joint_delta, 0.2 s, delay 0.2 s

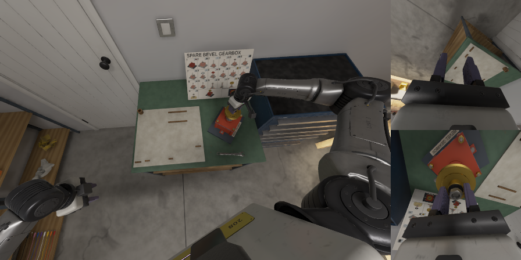R joints 64 70 -85 112 -106 75 -142, 431 -382 1034, 0 0 -100, -10 100 0, 33. L joints 41 71 -52 132 73 -92 -37, 360 330 1098, 0 0 -100, 100 -4 0, 36. Torso joints 585. Base. Head -28 68. Camera 210 -27 1629, 33 -18 -93, -47 -88 0

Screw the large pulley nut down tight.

R500500500500500500490483 B500500500 E501500
